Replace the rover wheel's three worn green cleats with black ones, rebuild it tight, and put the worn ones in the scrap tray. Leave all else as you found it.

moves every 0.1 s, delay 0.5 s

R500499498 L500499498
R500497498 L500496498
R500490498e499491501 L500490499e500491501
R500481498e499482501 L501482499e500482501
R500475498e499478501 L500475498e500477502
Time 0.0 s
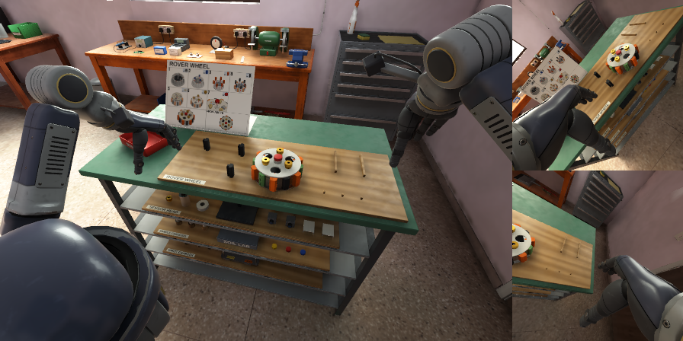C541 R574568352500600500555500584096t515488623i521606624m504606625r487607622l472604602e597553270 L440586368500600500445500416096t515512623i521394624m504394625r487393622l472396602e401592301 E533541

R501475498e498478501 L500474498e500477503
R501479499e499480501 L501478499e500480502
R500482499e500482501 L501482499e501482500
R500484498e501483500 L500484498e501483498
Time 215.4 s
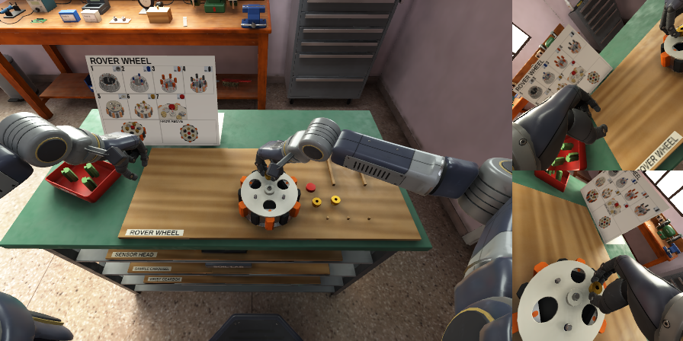C552 R509634354499600499437500578018t515530623i524562625m506565625r490541557l478541552e598578301 L426615344500600500473500404016t515475624i515431626m506457574r490460566l479461559e374567255 E500552

R502499498500547499500t499509497i499494498m500495498
Rt499501500i500499500m500501500
R503499498500492499500t500499500i500502500m500502500e507496500
R503499498500464499500t500498500i500503500m500503500
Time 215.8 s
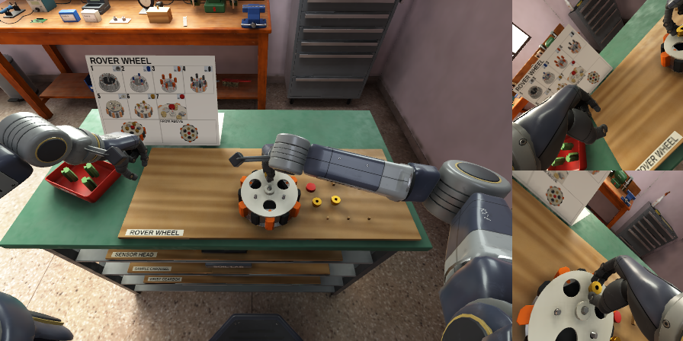C552 R509634355499600500503500600018t517530623i524562625m506564625r490542556l478542551e586585306 L426615344500600500473500404016t515475624i515431626m506457574r490460566l479461559e374567255 E500552

R502499499500447500500t500498500i500503500m500503500e550489487
R501499499500441500500
R501499498500443500500e548485480
R500499498501449501500t499500500i500502500m500501500r500499501l500499501e537477485
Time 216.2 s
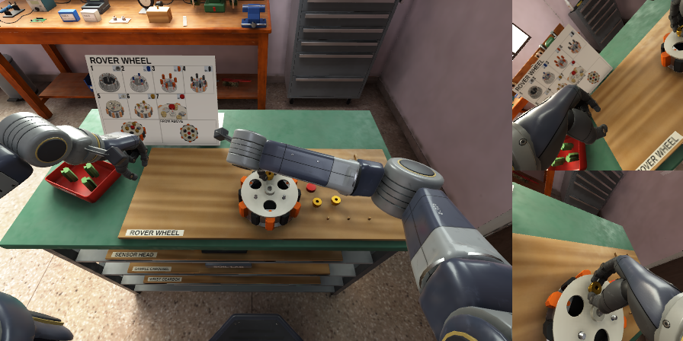C552 R510634354499600500563500578019t517529623i524563625m506564625r490542556l478542551e569589311 L427615344500600500473500404016t515475624i515431626m506457574r490460566l479461559e374567254 E500552

R500499498500453501500
R500499498500458501500r500500502e518479494
R500498499501462502500t499499500r500498503l500500503
R501498500501463502500i499501500r500499505l500500503
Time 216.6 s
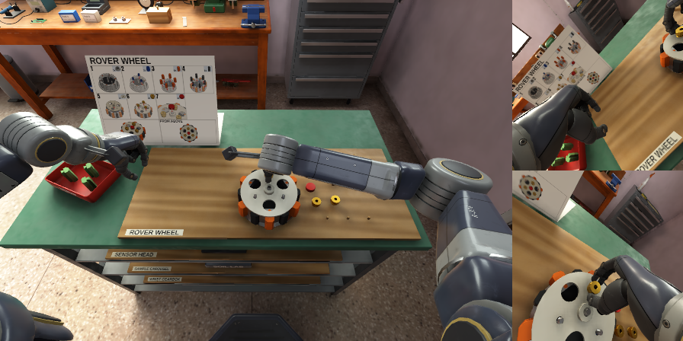C552 R510634355500600499501501600025t518526624i524566625m506567625r490542556l478542551e586584307 L426614344500600500473500404016t515475624i515431626m506457574r490460566l479461559e373567255 E500552

R501498500501463501500m500501500l501498505
R500498499501463501500r500501503l501498503
R500499499500463501500t499499500r500500503l500500502
R500499499500459500500l500500502e474517512
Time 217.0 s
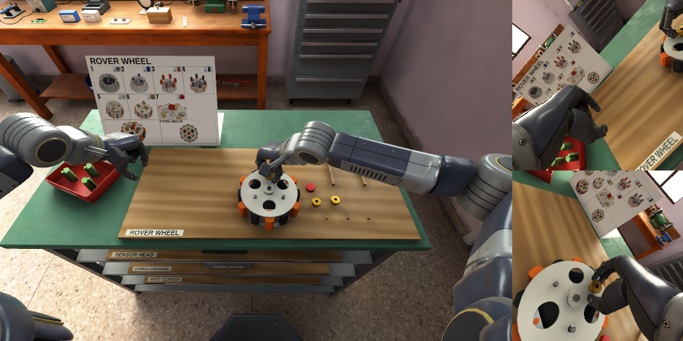C552 R510634354501600499436502577027t517526624i524568625m506568625r490541557l478541552e598575302 L426615344500600500473500404016t515475624i515431626m506457574r490460566l479461559e373567255 E500552

R501500499500451500500t499499501r500500502
R501500499500444500500r500500502l501499502
R500499499500442500500
R500499499501442500500t500505500i500496500m500496500e435480527
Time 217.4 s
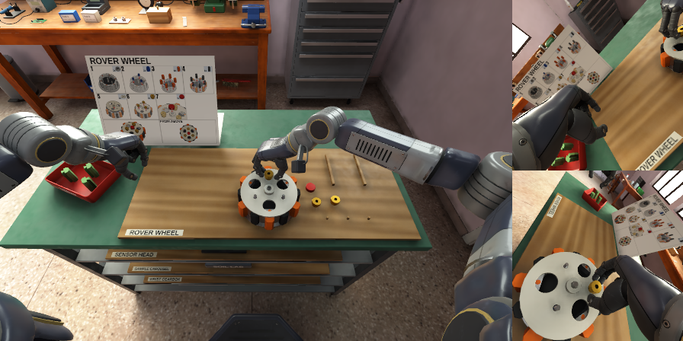C552 R510634355500600500405501531028t516525624i523569625m506569625r490540562l478540557e597576303 L426615344500600500473500404016t515475624i515431626m506457574r490460566l479461559e373567255 E500552

R500499499501442500500t500506500
R501498499500451500500m500496501
R501498499500473499500t499500500i500496500m500496500
Rt499500499i500496500m500495500
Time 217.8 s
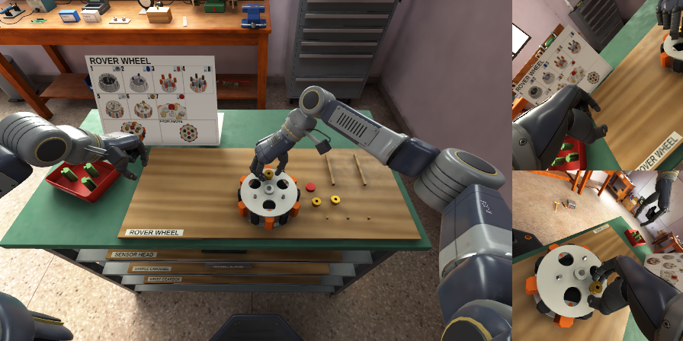C552 R510634355500600499408500460030t515524624i523569625m506569625r490540565l478540559e581580310 L426614344500600500473500404016t515475624i515431626m506457574r490460566l479461559e373567255 E500552

Rt498503499i500501500m500499500
Rt499510498i500499500m500498499r500500499l500500499
Rt500516496i499496498m500495497r500500497l500500497
Rt501518495i499494498m500492497l501500497
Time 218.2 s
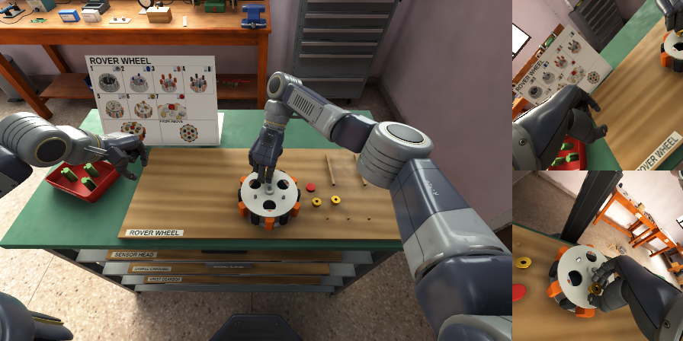C552 R510634354499600499467498406023t516527625i523565625m506565625r490540566l479539559e555573318 L426615344500600500473500404016t515475624i515431626m506457574r490460566l479461559e374567255 E500552

R501500498501509500500t501517495i499494498m500492497r500500497
R501500498501532500500t501517495m499491496r500500497l501501498e540506496
R502500498500551500500l500500498
R502500499500558500500t501519494i499493498m499490496r500500497l500500498
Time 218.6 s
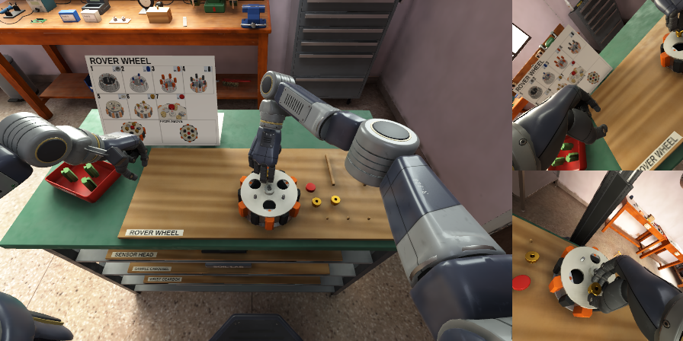C552 R509634355500600499474499403021t516528625i523564625m506563625r490540566l479539559e552572319 L426615344500600500473500404016t515475624i515431626m506457574r490460566l479461559e373567255 E500552

R501500499500558500500t502522493i499492498m500489496r500500497l500500498e560517475
R501499499501556501500i499491497m500488495l500501498
R501500499501553501500r499501498l500501498
R501500499500547501500r499501498l500501498e532502479
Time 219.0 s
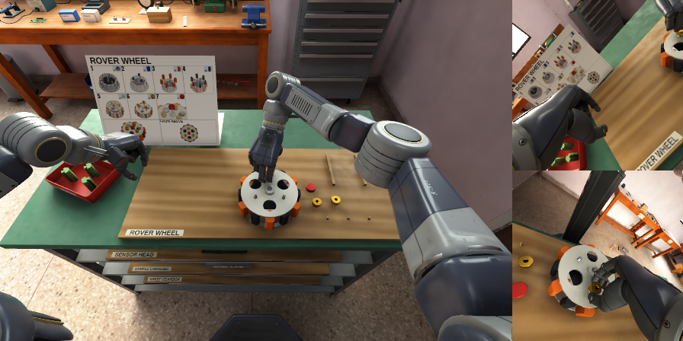C552 R510634355501600500453500411018t516530624i523562625m506563625r491540562l479539556e561573318 L426615344500600500473500404016t515475624i515431626m506457574r490460566l479461559e374567255 E500552

R502499500500542500500
R502500500500539500500
R502500499501538500500r500501499l500501499e510496494
R502500499501537499500
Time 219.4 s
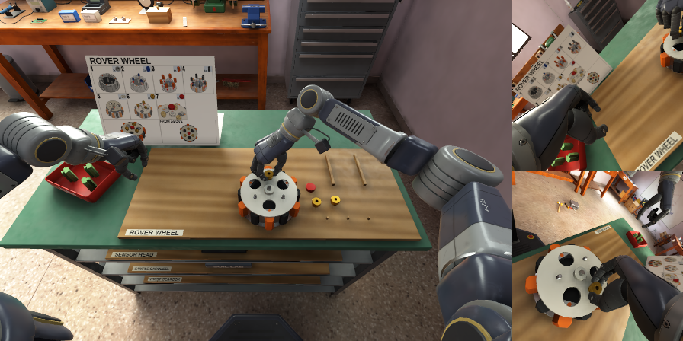C552 R509634354501600500402501478017t516530624i524562625m506564625r491540559l479540553e586580308 L426614344500600500473500404016t515475624i515431626m506457574r490460566l479461559e373567255 E500552

R502500499500537499500
R502500499500540499500r500502499
R502500500500543499500
R502500500501547499500
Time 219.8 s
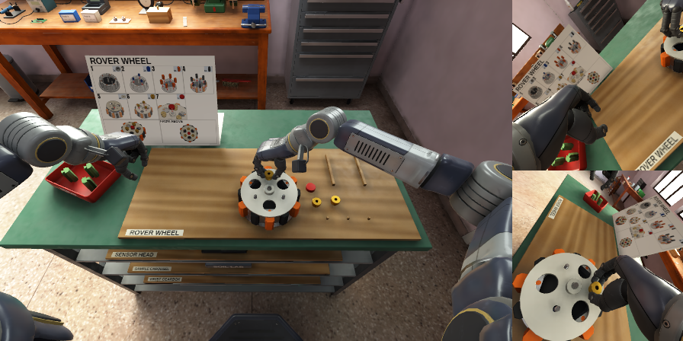C552 R509634354499600499410500543017t516531624i524562625m506563625r490541557l478541551e598579301 L426615344500600500473500404016t515475624i515431626m506457574r490460566l479461559e373567255 E500552

R502500500501553499500e459514518
R502500500500558499500
R503500500500559499500e444509519
R503499499500549499500t501513496i499494498m500493497
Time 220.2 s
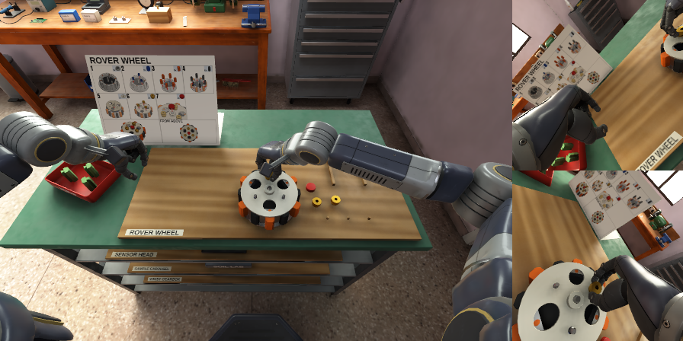C552 R509634354499600499448500585017t516531624i524563625m506564625r490542556l478542551e597581301 L426614344500600500473500404016t515475624i515431626m506457574r490460566l479461559e373567255 E500552

R503499498500524499500t500502500i500499500m500499500
R503499498500496500500t500499500i500502500m500502500
R503499499500468500500t500498500i500503500m500503500e531494494
R502500499500448500500t499498499i500504500m500504500
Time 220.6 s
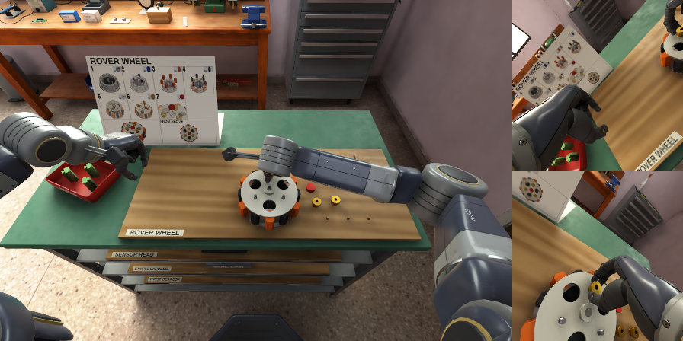C552 R509634355499600500524500597017t517531624i524562625m506563625r490543556l478542551e580588308 L426615344500600500473500404016t515475624i515431626m506457574r490460566l479461559e374567255 E500552

R502500498500442500500t498498499m500504500e554488482
R501499498500443500500
R500499498500449501500t499498500i500501500r500498504l500499503e538480485
R499499498500454501500e529475490
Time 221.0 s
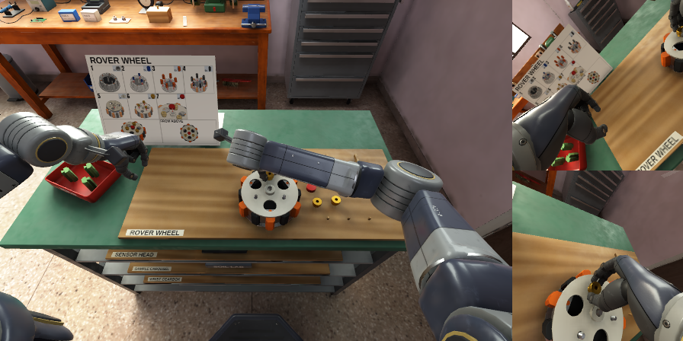C552 R510634355500600500558500581020t518528625i524563625m506564625r490543556l478542551e570590310 L427615344500600500473500404016t515475624i515431626m506457574r490460566l479461559e374567255 E500552

R500499498500458501500t499499500i500501500r500497505l501498506
R501499498501461501500t499500500r500499505l500499503
R501498499501463502500t499500500l500500503
R501498500500463502500r500501503l500500502
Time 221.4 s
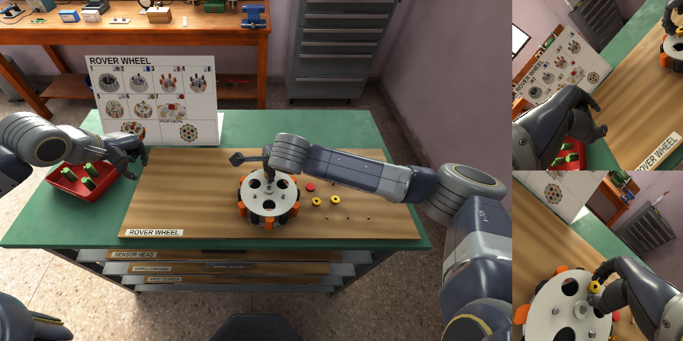C552 R510634355501600499483501598027t517526624i524567625m506568625r490543556l478542551e589585304 L426614344500600500473500404016t515475624i515431626m506457574r490460566l479461559e373567255 E500552

R500498500500462501500r500500502
R499499499500461501500i500501500r500500502
R500499499500458501500l501500501
R501500499501452500500r500500501
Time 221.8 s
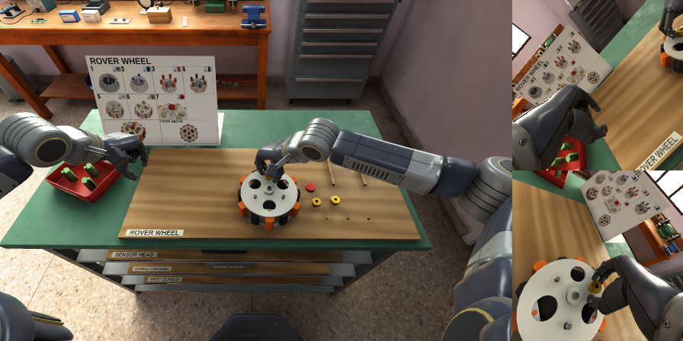C552 R510634354501600499427501569029t516525624i524568625m506569625r490540561l478540556e598577301 L426615344500600500473500404016t515475624i515431626m506457574r490460566l479461559e373567255 E500552

R500500499501447500500r500500501l500500501
R500500499500444500500l500499501
R500499499500442500500t499504500i500496500m500496500e436481526
R501499499500442500500
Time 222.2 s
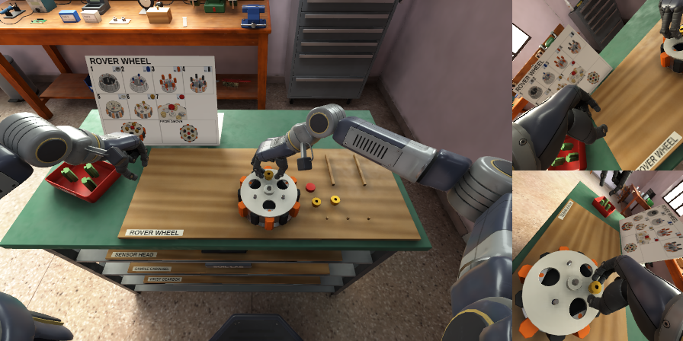C552 R510634355500600499402501518029t516525624i524569625m506569625r490540565l478540558e594579303 L426615344500600500473500404016t515475624i515431626m506457574r490460566l479461559e373567255 E500552

R501498499500451499500t500504500m500496500
R501498498500472499500t500499500i500496500m500496500
R501499499501498499500m500496500
R503500499501529499500i500496500e534506497
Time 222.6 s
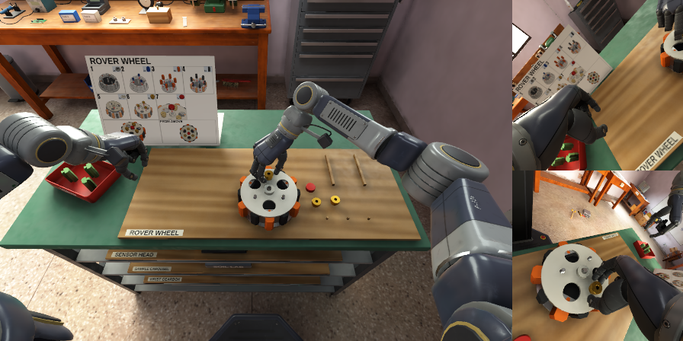C552 R510634354500600500424500435029t516525624i524569625m506569625r490540566l478539559e569576316 L426615344500600500473500404016t515475624i515431626m506457574r490460566l479461559e373567255 E500552

R503501499501550499500t500507498i499499499m500499499
R504500499501558499500t501516497i499496499m500496498r500500497l500501498e566517481
R502499500501559500500t502522494i498493498m500491496l501500497e562515475
R501499500500557501500t503520494i498491497m499488495r500500497l501501497
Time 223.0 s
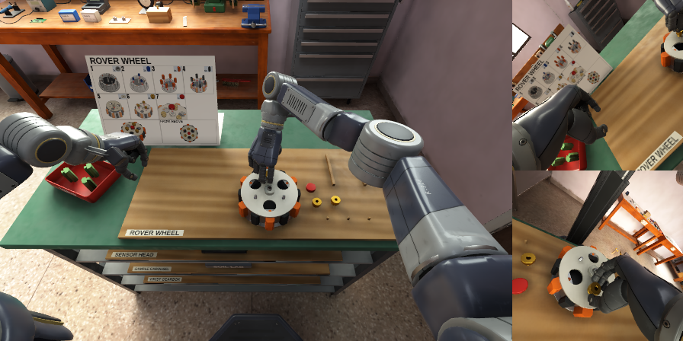C552 R510634354499600499471498404023t515526625i524565625m506564625r490540566l479539559e554573318 L426615344500600500473500404016t515475624i515431626m506457574r490460566l479461559e374567254 E500552

R501499499500554501500t502520493i498489496m499485494r500500497l501501498e544508474
R501499499501547501500r500500497l501500498
R501499500501541500500r500500497l500500498
R502499500501538500500i499490497r500500497l500500498
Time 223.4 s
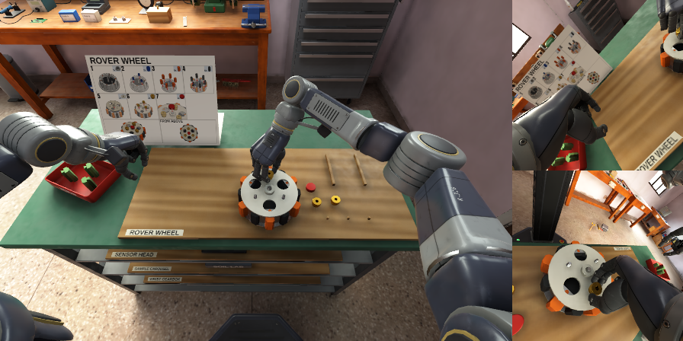C552 R510634354501600500415501448019t515530624i524563625m506565625r490540565l478539558e581579311 L426615344500600500473500404016t515475624i515431626m506457574r490460566l479461559e373567255 E500552

R502499500501537500500
R502499499500537500500r500501497l500501498
R502500499500537500500
R502500499501539500500
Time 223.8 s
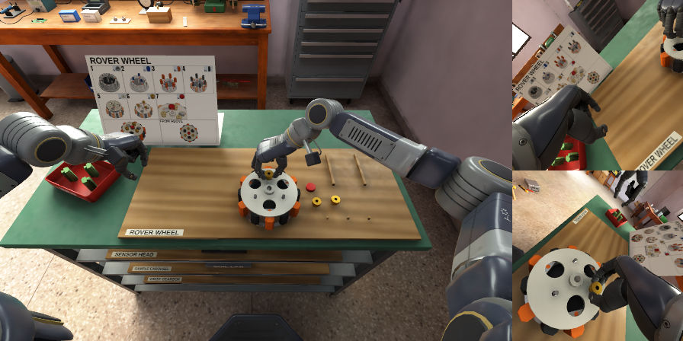C552 R509634354500600499401500514017t515531624i523562625m506564625r490540561l479540556e594581303 L426614344500600500473500404016t515475624i515431626m506457574r490460566l479461559e373567255 E500552

R502499499501542500500r499501499l500501499
R502499499500545500500
R503500500500551499500
R503499500500557499500t499519493r500501499l500500499e451512521
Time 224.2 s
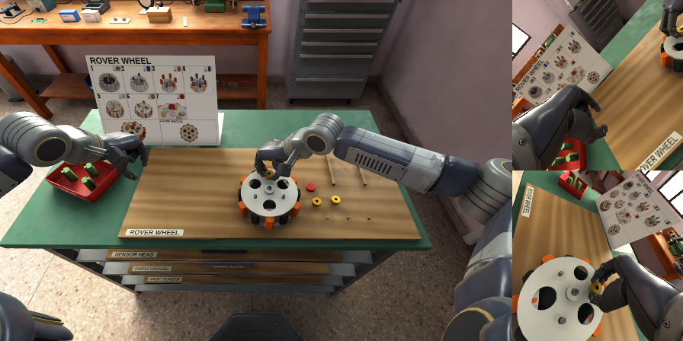C552 R509634354500600499424501565017t516531624i524562625m506564625r490540558l479540553e599578301 L426614344500600500473500404016t515475624i515431626m506457574r490460566l479461559e373567255 E500552

R502499499500559499500
R502499498500553499500t499514496i499493498m500491497e448507514
R503499497500529499500t500505499i500499500m500498499l500500501
R503499497500501499500t501500500i500502500m500501500r500499501l500500501
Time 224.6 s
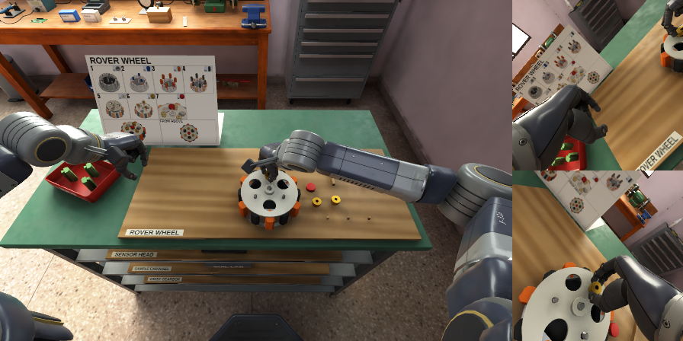C552 R509634354499600500477500597017t516531624i524562625m506564625r490542557l478542552e592584303 L426614344500600500473500404016t515475624i515431626m506457574r490460566l479461559e373567255 E500552

R503499498500472500500t501499500i500503500m500502500
R503500498500451500500t500497500i500504500m500503500e548491488
R502500498500442500500t499497500i500504500m500504500
R501500498499442500500e550485481
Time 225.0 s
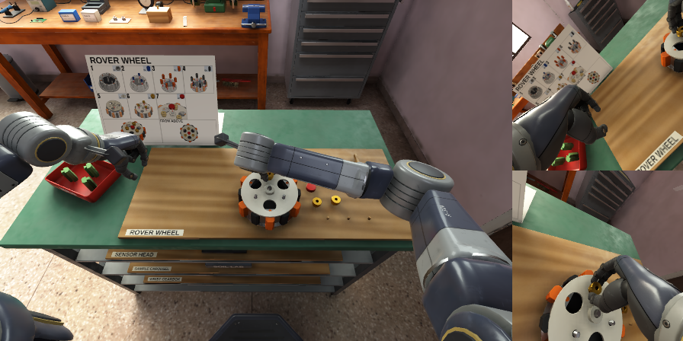C552 R510634355499600500557500582017t516530624i524561625m506563625r490542556l478542551e570589311 L426615344500600500473500404016t515475624i515431626m506457574r490460566l479461559e374567255 E500552

R500499498500447500500i500501500e540481484
R500499498500452501500m500501500r500500501l501500501e531475489
R500499498500456501500t499500500i500501500r500498503l501498503
R501498498500461502500r500499506l500499503
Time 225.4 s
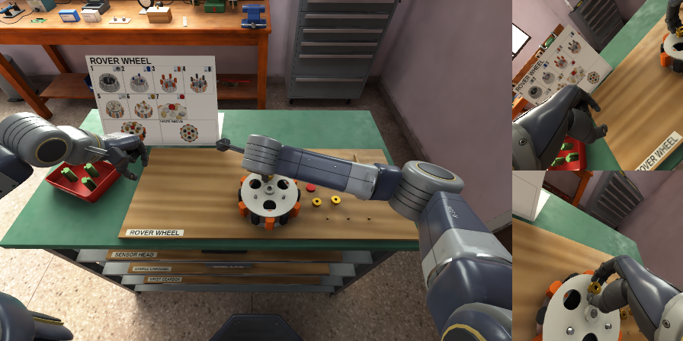C552 R510634355500600500529500596023t518527624i524565625m506565626r490541557l478542552e579587309 L426615344500600500473500404016t515475624i515431626m506457574r490460566l479461559e374567255 E500552

R501498499500464502500t498500500i499501500l501498503
R501498499501464502500r500499503l501498503
R501499499501463501500t499499500r500500502l501499503
R500499499500462501500r500500502
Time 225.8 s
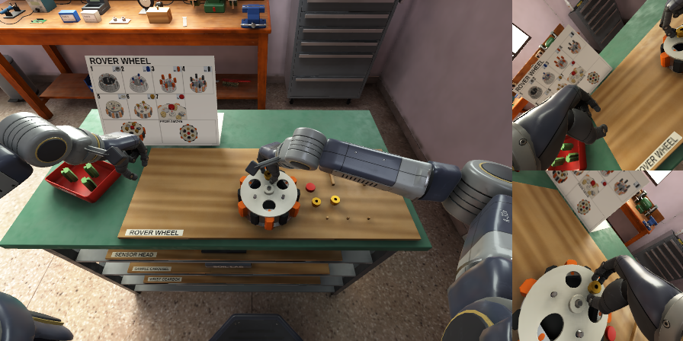C552 R509634355501600499452501588028t517525624i524567625m506568626r490541557l478542552e595579303 L426615344500600500473500404016t515475624i515431626m506457574r490460566l479461559e373567255 E500552

R500499499500461501500r500500502l500500502
R500500499500455500500r500500502
R501500499500448500500l500500502
R500499499500444500500
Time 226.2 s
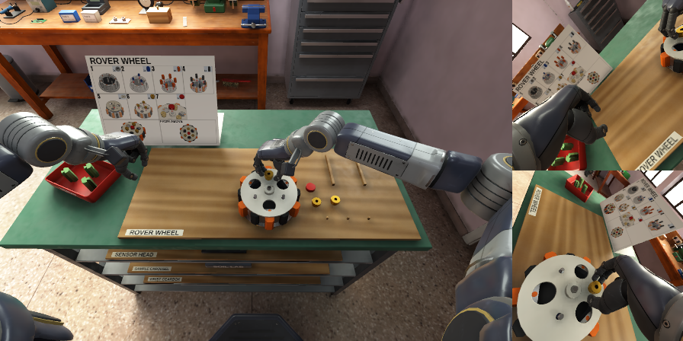C552 R510634355500600500412501548028t515525624i524568625m506569626r490540563l479539556e598576302 L426615344500600500473500404016t515475624i515431626m506457574r490460566l479461559e373567255 E500552

R500499500501442500500t500503500i500498500m500496500e438482527
R500499499501442500500t500505500i500496500m500494500
R501499499501445499500t500505500i500496500
R501499499500464499500t500504500i500496500m500495500
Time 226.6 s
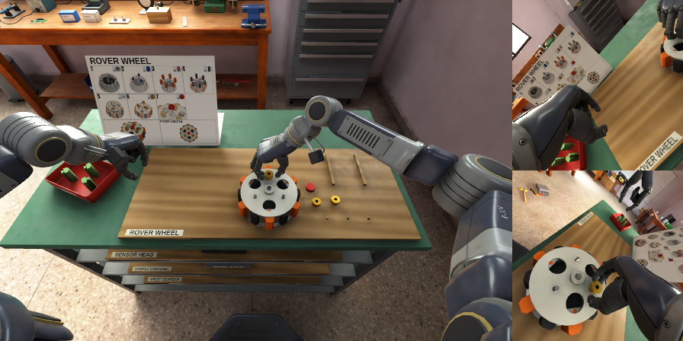C552 R510634355500600499401500488029t515524624i523568625m506569626r490540565l479539559e589580307 L426614344500600500473500404016t515475624i515431626m506457574r490460566l479461559e373567255 E500552

R501498499500486499500t499500500i500496501m500499500
Rt500508498i500498499m500497498r500500499l500500499
Rt501515496i499495498m500494497r500500497l501500497
Rt501518495i499494498m500492497
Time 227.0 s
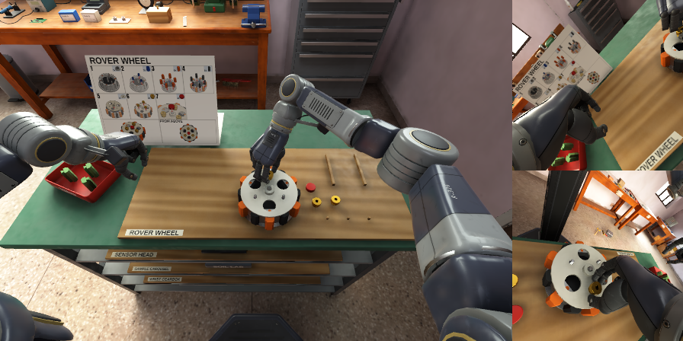C552 R509634354499600500445499417024t515527624i523567625m506566626r490540566l479539560e564574317 L426614344500600500473500404016t515475624i515431626m506457574r490460566l479461559e373567255 E500552

Rt502517495i499494498m500492497r500500497l501501497
R502499498500503500500t502518494i499492497m500491496r500500497l501500497
R502500498501523500500t502512496i499495498m500494497r500500497e528503499
R502500499501545500500t502512497r500500497l500500498
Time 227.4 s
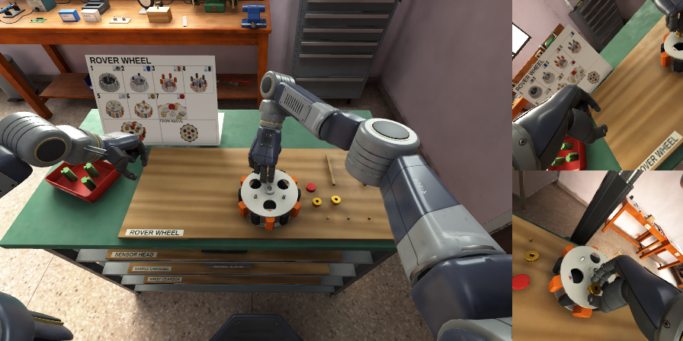C552 R510634354500600499474499403021t515527625i524563626m506563626r490540566l479539560e552572319 L426614344500600500473500404016t515475624i515431626m506457574r490460566l479461559e374567255 E500552

R503499499500556500500r500500497l500500498
R503499499500559500500t502513497l500500498e564517477
R502499499500558500500t503513497m499493498r500501498l500501498
R502499499500555501500t503511497e548509473
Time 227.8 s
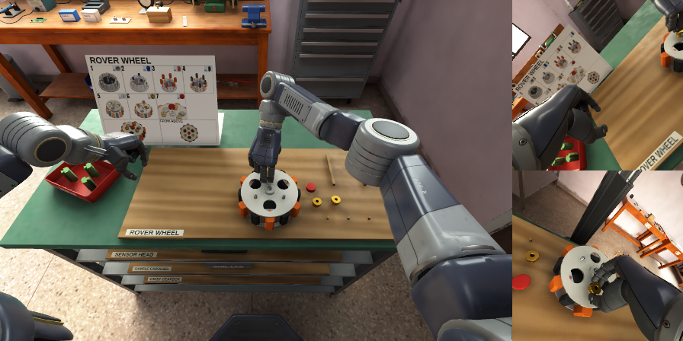C552 R510634355500600499472499404018t515529624i523563625m506562625r490540562l479539556e553572318 L426614344500600500473500404016t515475624i515431626m506457574r490460566l479461559e374567255 E500552

R501499498501549501500
R501499498501543501500r499501499l500501499e528495483
R501499499501540501500
R501499499500538500500r500501499l500501499e513495492
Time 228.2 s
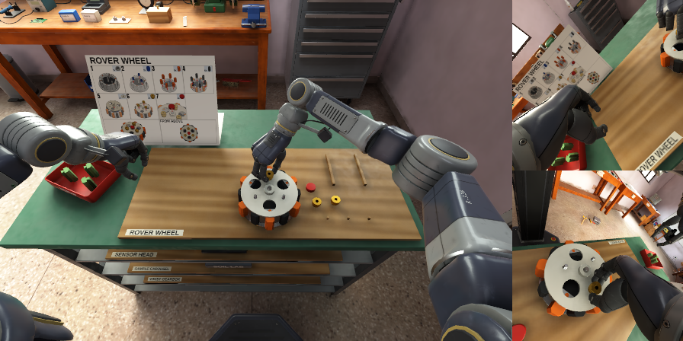C552 R510634355501600500413501450019t514530624i523564625m507563625r490540559l479539553e578578312 L426614344500600500473500404016t515475624i515431626m506457574r490460566l479461559e373567255 E500552

R501500498500536500500r500502499
R501500498500536500500t502510497
R501500498501537500500
R501500499501540500500
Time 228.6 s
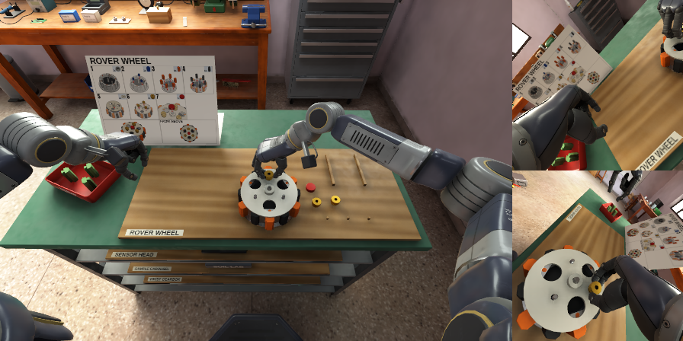C552 R509634355500600499403500522019t515530624i523564625m506563625r490541557l479540552e595579303 L426615344500600500473500404016t515475624i515431626m506457574r490460566l479461559e373567255 E500552

R501499499500543500500
R501499499500548499500e468514516
R501500499500554499500
R501499499501558499500e447511521
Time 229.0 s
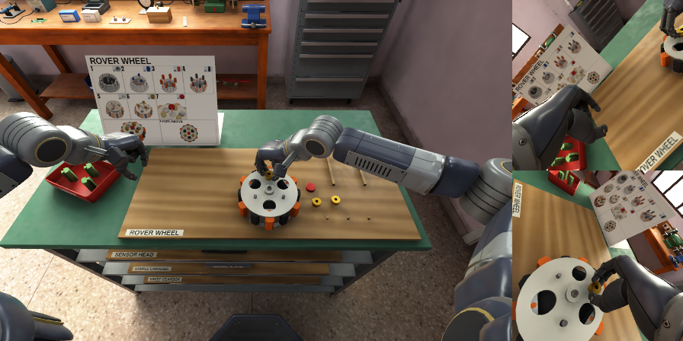C552 R510634355500600499429501571019t516530624i523565625m506563625r490542556l478541551e598578301 L426615344500600500473500404016t515475624i515431626m506457574r490460566l479461559e373567255 E500552

R501499499501559499500m500495498
R501499499501542499500t500505499i500497499m500498499
Rt500501500i500501500m500501500
R501499499500486500500t500499500i500502500m500502500e512494499
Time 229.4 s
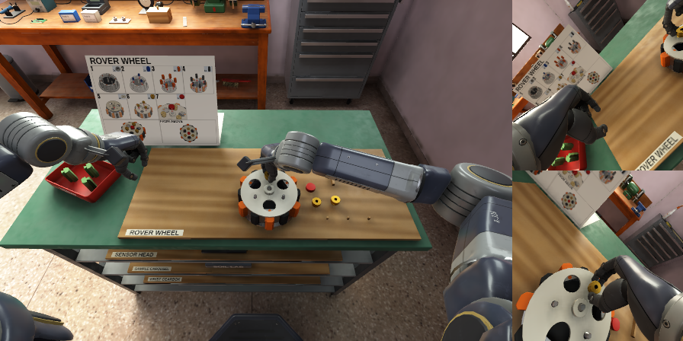C552 R510634355499600499487501599019t517530624i523565625m506562625r490543556l478541551e589584305 L426615344500600500473500404016t515475624i515431626m506457574r490460566l479461559e373567255 E500552

R501499499500460500500t500498500i500503500m500503500
R502499499500446500500t500497500i500503500m500503500e551489486
R501500499500442500500
R500499499500445500500i500501500e545485481
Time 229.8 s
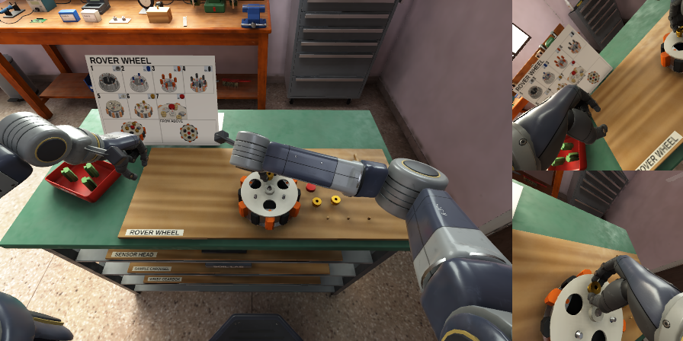C552 R510634355500600500561500579019t516529624i523564625m506562625r490543556l478541551e569589311 L426615344500600500473500404016t515475624i515431626m506457574r490460566l479461559e374567255 E500552

R500499498500451501500m500503500r500498503l501498502e534478486
R500499498500455501500t499500500r500498506l500498505e525474492
R500499499500459501500
R501498500500463501500t499500500i500501500r500500504
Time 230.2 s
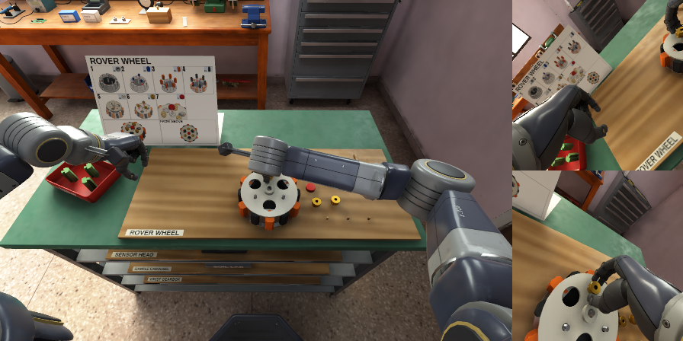C552 R510634355500600500518500598025t516526624i524567625m506565625r490543556l478541551e582586308 L426615344500600500473500404016t515475624i515431626m506457574r490460566l479461559e373567255 E500552

R501498500500465502500r500500504l501500503
R500498501500465502500r500500502l501499502
R500499500500464501500m501501500r500500502l500500502
R500499499500462500500r500500501l500500502
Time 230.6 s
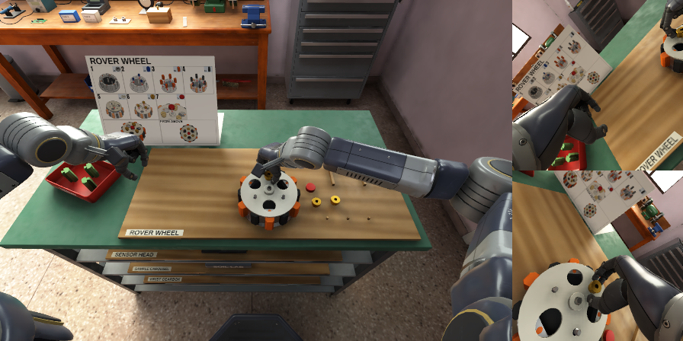C552 R510635354501600499445501583028t516525624i524568625m506568625r490541559l479540553e597577302 L426615344500600500473500404016t515475624i515431626m506457574r490460566l479461559e373567255 E500552

R500499499500458500500r500500502e472516513
R500500499500451500500
R500501499500446500500
R500500499500443500500e442485528
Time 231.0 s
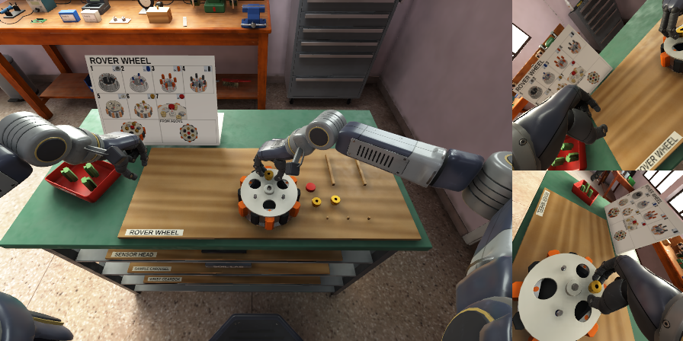C552 R510634355500600499409500542029t516525624i524569625m506569625r490541564l479539557e598575302 L426614344500600500473500404016t515475624i515431626m506457574r490460566l479461559e373567255 E500552

R500499499501442500500t499505500i500497500m500495500
R500499499501442500500
R501498499500454499500t500505500i500497500m500495500
R501498499500476499500t500499500i500497501m500495500
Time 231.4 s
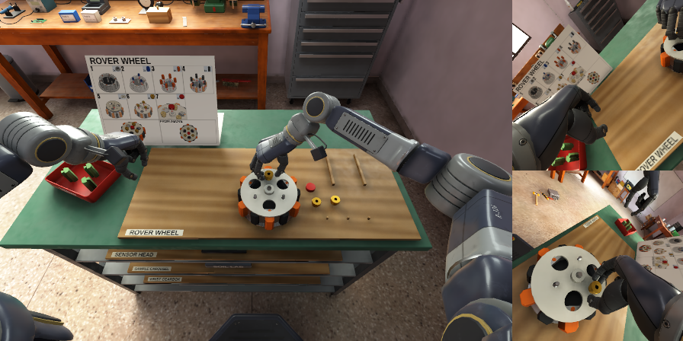C552 R510634355500600499402500479029t516525624i524569625m507569625r490541566l479539559e586581308 L426614344500600500473500404016t515475624i515431626m506457574r490460566l479461559e373567255 E500552

R502499499501505499500i500497501m500499500e504497500
R503500499501535499500t499500499i500496500
R503500499501553499500t500506499i500499499m499497499e562515488
R502500500501559499500t501511498i500498499m499494498r500500498l500500498
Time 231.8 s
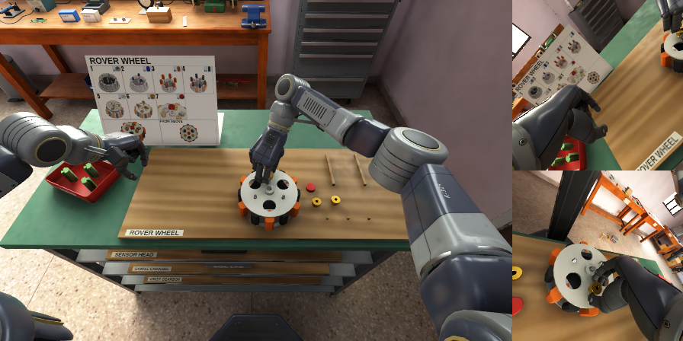C552 R510635354499600500453499412024t515528624i524567625m507566625r490541566l479539559e560575318 L426615344500600500473500404016t515475624i515431626m506457574r490460566l479461559e373567255 E500552

R501499500500559500500t501515497i499496498m499492497r500500497l501500497e559516475
R501499500500556501500t501513497i499495499m500491497
R501499499501552501500i499494499r500500497l501501497e542506475
R501498500501547500500r500500497
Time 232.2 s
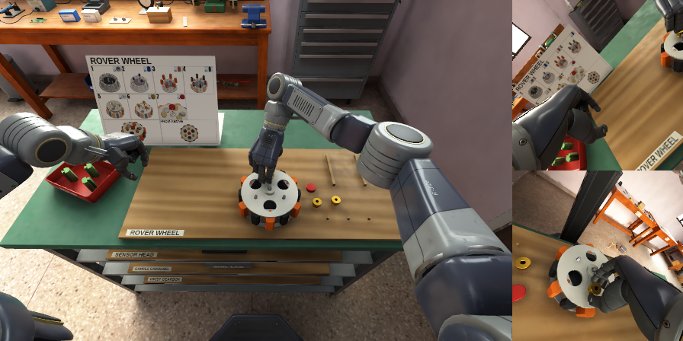C552 R510635354500600499450499413023t515526625i524564626m507565626r490541566l479539559e562575318 L427615344500600500473500404016t515475624i515431626m506457574r490460566l479461559e374567255 E500552

R501499500501542500500i499494498l500500498
R501499500501539501500m499490496r500500497l500500498
R502499500501538501500e509497494
R502499500500537500500i499495498r500501497l500501498
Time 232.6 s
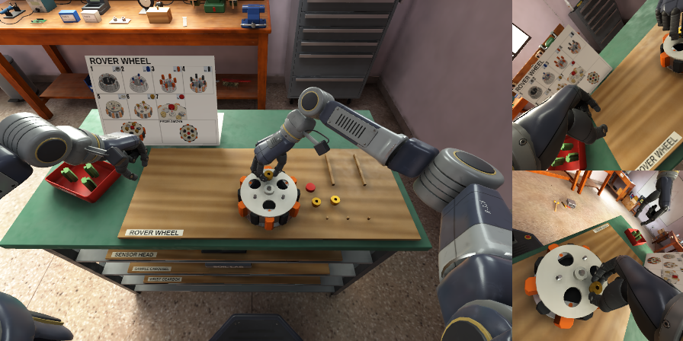C552 R509635355501600499402500481019t515530624i524563625m506565626r490541563l479539557e587581307 L426615344500600500473500404016t515475624i515431626m506457574r490460566l479461559e373567255 E500552

R502499500500537500500
R502499500500541500500
R502499500500544500500r499501498l500501499
R502499500501548499500e468514515
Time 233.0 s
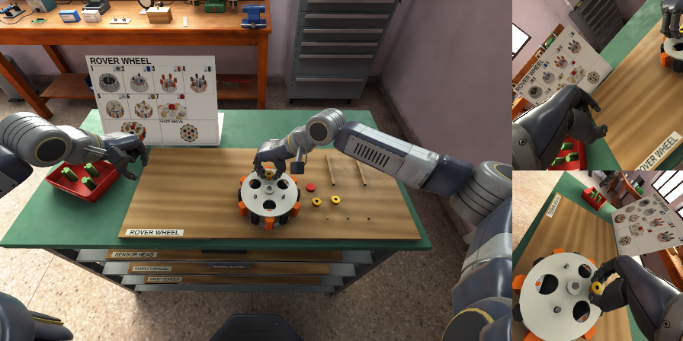C552 R509634355500600499411500545019t515530624i524563625m506564626r490541560l479540554e598579301 L426615344500600500473500404016t515475624i515431626m506457574r490460566l479461559e373567255 E500552

R502499500501554499500t500510497i499495499m500491497l500501499
R502499500500558500500t499508498i499496499m500493497r500501499e448511520
R503499500500559500500i499497499
R503499498500545499500t501505499i500499500m500496499
